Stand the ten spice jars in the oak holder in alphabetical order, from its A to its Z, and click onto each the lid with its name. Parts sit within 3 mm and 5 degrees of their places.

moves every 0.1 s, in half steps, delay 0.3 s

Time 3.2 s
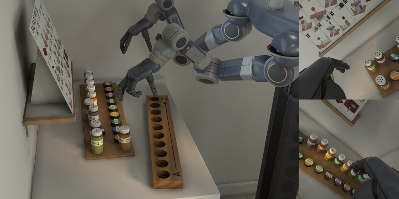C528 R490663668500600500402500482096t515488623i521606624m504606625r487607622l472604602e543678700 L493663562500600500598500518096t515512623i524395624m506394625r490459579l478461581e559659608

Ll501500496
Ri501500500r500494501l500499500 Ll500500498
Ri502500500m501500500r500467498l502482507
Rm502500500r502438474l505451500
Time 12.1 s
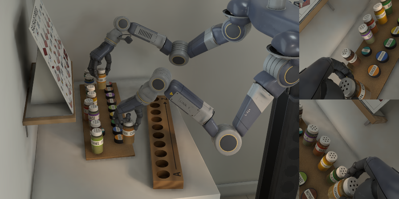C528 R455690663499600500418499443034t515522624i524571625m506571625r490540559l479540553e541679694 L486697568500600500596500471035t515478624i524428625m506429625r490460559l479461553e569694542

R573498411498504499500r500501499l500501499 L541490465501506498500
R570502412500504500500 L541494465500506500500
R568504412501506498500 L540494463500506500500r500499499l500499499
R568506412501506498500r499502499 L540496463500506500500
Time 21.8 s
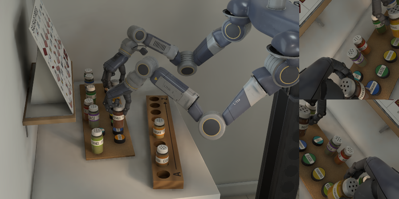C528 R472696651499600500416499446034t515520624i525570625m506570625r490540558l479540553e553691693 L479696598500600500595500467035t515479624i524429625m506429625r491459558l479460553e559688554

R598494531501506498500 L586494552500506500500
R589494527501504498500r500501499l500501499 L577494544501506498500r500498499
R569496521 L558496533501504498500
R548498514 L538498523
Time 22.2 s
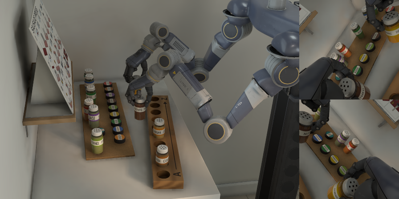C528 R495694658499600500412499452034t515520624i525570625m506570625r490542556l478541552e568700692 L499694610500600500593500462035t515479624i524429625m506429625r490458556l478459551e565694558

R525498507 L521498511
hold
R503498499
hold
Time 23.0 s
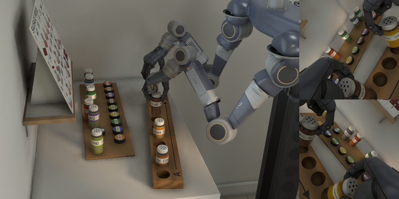C528 R508694662500600500412500453034t515520624i525570625m506570625r490542556l478542551e575703689 L510694617500600500592500460035t515479624i524429625m506429625r490457556l478459551e567695560

R505534498 L505534498
R503534499 L503534499
R503532499 L501532498501500503500
R503528499 L503528499
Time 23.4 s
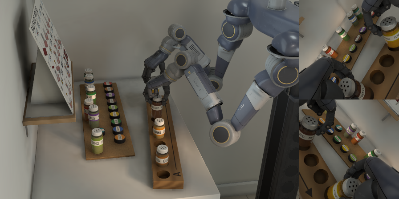C528 R509700662501600501412501453034t515520624i525570625m506570625r490542556l478542551e581706684 L511700617500600500592500460035t515479624i524429625m506429625r490457556l478459551e572699559

R503522499 L504522500
R503512499 L503512499
hold
hold
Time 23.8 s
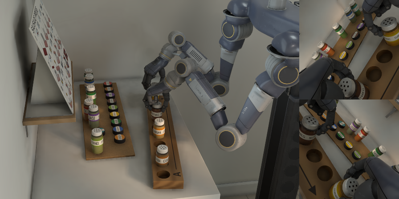C528 R509707662501600501412501453034t515520624i525570625m506570625r490542556l478542551e586708678 L511707617499600500592501460035t515479624i524429625m506429625r490457556l478459551e577701558

R501500498t504532490i497484495m499484494 L501500498t503469491i498516496m500515495
Rt501511498i499494499m500494499 L501498498t501489498i499505499m500505499
R501498498t500499500i500501500m500501500 L501496498t500501500i500499500m500499500
R503492499t500498500i501502500m500502500e494496515 L503492499t500502500i500498500m500498500
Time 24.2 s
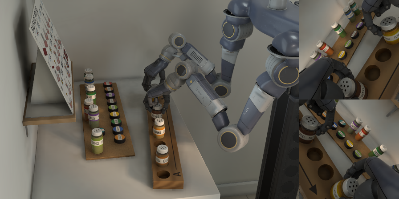C528 R509707662500600501412501453034t515520624i524570625m506570625r490542556l478542551e586708678 L512707617499600500592501460035t515479624i524429625m506429625r490457556l478459551e577701558

R503478499t500498500i500503500m500504500 L502476501500500500500t500503500i500497500m500497500
R501462503t500497500i500504500m500504500 L501460498t500503500i500496500m500496500
R489458515500502500500t500491500i499511500m500511500r500500503l501498504 L496458485t500510500i500489500m500490500r500502504l500500503e470482494
R474462530t500493500m500509500r500499503l500499503 L486464472t500508500i500492500m500492500l500501503
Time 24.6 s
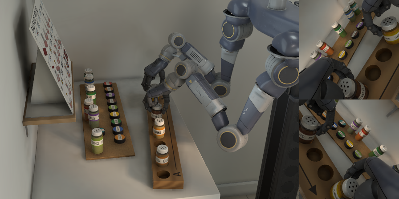C528 R509706662501600501412501453040t515517625i525572625m506572626r490542556l478542551e585707681 L511706617500600500592501460040t515482624i524427625m506427626r490457556l478459551e576701558

R455470539500502500500t500496500r500498507l501498506 L472472460500498500500t500505500r500502507l501502506
R438476543500502500500r500500504l500499503 L460476450r500500504l500501503
R424482546502504501500r500499503l500500503 L448482443500496500500t500499500r500500504l500500503
R412484547501506503500t500501500r500500502l500500502 L440486437500496500500l500500502
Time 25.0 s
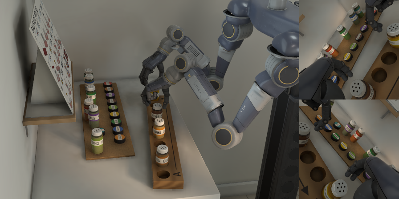C528 R505698667501600501411501453057t515510625i524582625m506582626r490542559l478541554e575703691 L509698613499600500592501460057t515490624i524418625m506418626r490459559l478459554e570697556

R406488547501506503500 L432488434500496500500r500500502
R404492546503508503500r500500502 L428492430500494500500r500500502
R403496543503510503500r500500502l500500501e449454522 L426496429500494500500l501500501
R402498541503510503500 L425498431500494500500r500501501
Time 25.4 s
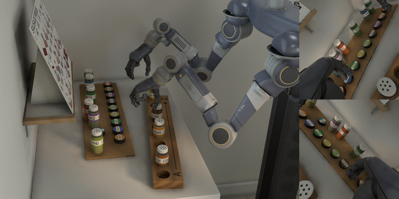C528 R487695677501600501410501456057t515510625i524583625m506583626r490541563l478540558e563694699 L496695601500600500593500463057t515489624i524417625m506417626r490459564l478460558e565693553

R402500541503508503500 L424500433499492502500
R400502540503508503500 L428502434499492502500l500501501
R404504537503508503500 L433504439
R409504535503506503500 L438504445501496503500
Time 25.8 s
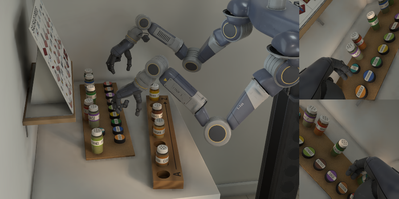C528 R465694687500600503407501462057t515511625i524583625m506583626r490541565l478540559e551683703 L479694586501600500594499467057t515489624i524417625m506417626r490459566l479460559e559687549

R417504532501504503500 L447502451501496503500
R427504528501504503500 L456502460
R448502521 L469502470500498500500
R466502514503502503500 L481500479
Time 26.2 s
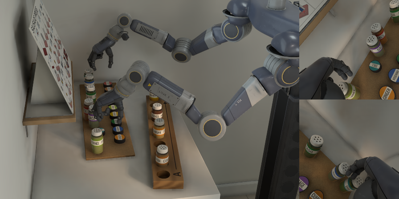C528 R444695696500600504406501467057t515511625i524583625m506583626r490541566l478540559e538670701 L464695574500600500596500471057t515489624i524417625m506417626r490460566l479461560e553680546

R484500506 L491498490
hold
hold
R505500498
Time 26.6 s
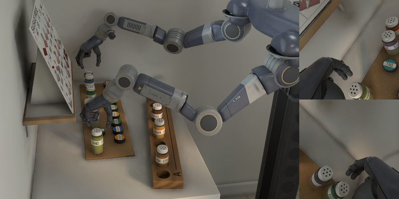C528 R433696700499600504405500469057t515511625i524583625m506583626r490541566l478540559e532662698 L457696568501600500596499472057t515489624i524417625m506417626r490460566l479461560e551676546

R503504497t500504500i500496500m500495500 L503504499t500496500i500504500m500505500
R501520498t500505500i500495500 L500520496t500495500i500505500
R499536497i500495500m500494500 L498536495t500495500i500505500m500506500
R501544498t500504500i500495500m500494500 L499544497t500496500i500505500m500506500
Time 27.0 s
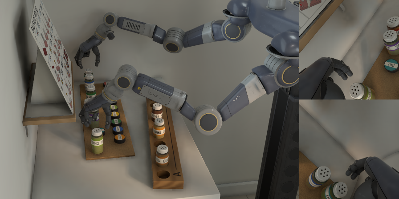C528 R433696700498600505405500469057t515511625i524583625m506583626r490541566l478540559e532663698 L457696568500600500596500472057t515489624i524418625m506417626r490460566l479461560e551676546

R503542499t500504500i500495500m500494500 L503544499t500496500i500505500m500506500
R503532499t500504500i500495500m500494500 L504534500t500496500i500505500m500506500
R503518499t500504500i500495500m500494500 L504522500t500496500i500505500m500506500
R505508498t500505500i500495500m500499500 Lt500501500i500505500m500501500
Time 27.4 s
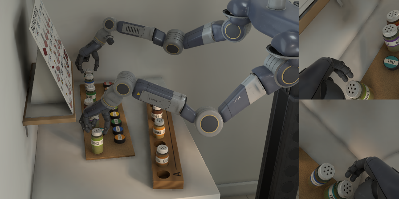C528 R432704700499600505405500469044t515516625i524576625m506575626r490541566l478540559e533665697 L456704568501600500596499472044t515483624i524424625m506425626r490460566l479461560e553679546

Rt499500500i500495500m500500499 L503502497i500503500m500500499
Rt501515497i499493499m500491497r500500499 Lt501484497i499506498m500508497r500500499l500499499
R503498499t503530491i498486496m500483494r500500497l501500498 L503498499t503468492i498512497m499515495r500500497l501500497
R503484499t505542484i497481493m499479491 L503484499t503469491i498513496
